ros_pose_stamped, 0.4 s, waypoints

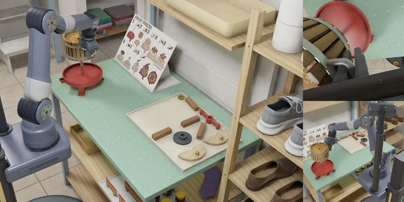R 447 272 1080, 4 28 -96, -1 -96 -28, 8. Base. Camera -313 -1351 2093, 47 66 -59, 82 -57 2
pose: {position: {x: 0.4465, y: 0.2719, z: 1.0805}, orientation: {x: -0.990, y: 0.006, z: -0.018, w: 0.139}}
gripper: {position: 0.0076}
base: {forward: 0.0000, left: 0.0000, turn_left: 0.000}

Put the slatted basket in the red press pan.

pose: {position: {x: 0.4454, y: 0.2716, z: 1.0109}, orientation: {x: -0.986, y: 0.000, z: -0.017, w: 0.165}}
gripper: {position: 0.0000}
base: {forward: 0.0000, left: -0.0001, turn_left: 0.000}
